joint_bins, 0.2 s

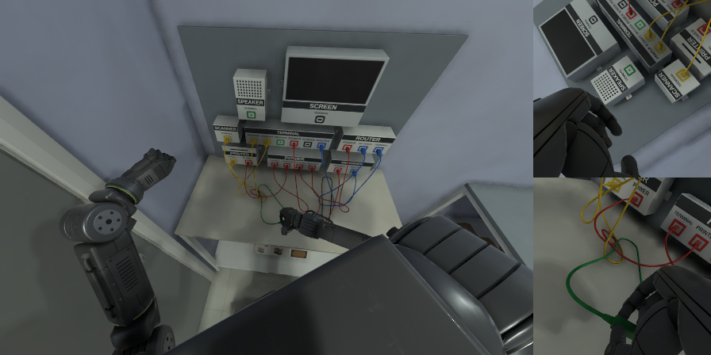R joints -14 42 -29 110 -1 -42 70, 375 -221 895, 7 27 -96, 97 -23 0, 2, tips 14 28 90, 15 47 92, 6 38 52, -9 36 47, -18 35 42. L joints 11 2 -6 130 33 -62 -102, 539 97 1265, 98 5 -18, -5 100 0, 14, tips 14 -21 90, 14 -58 91, 5 -37 62, -8 -34 55, -18 -33 50. Torso joints 939. Base. Head -25 52. Camera 120 -33 1602, 56 -26 -79, -42 -91 0

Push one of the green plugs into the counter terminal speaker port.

162 144 96 112 173 155 90 0 128 128 128 128 129 127 128 128 128 128 128 128 128 128 128 128 128 128 128 128 128 128 45 128 128 128 128 128 128 128 128 128 128 128 128 128 128 128 128 128 128 128 128 128
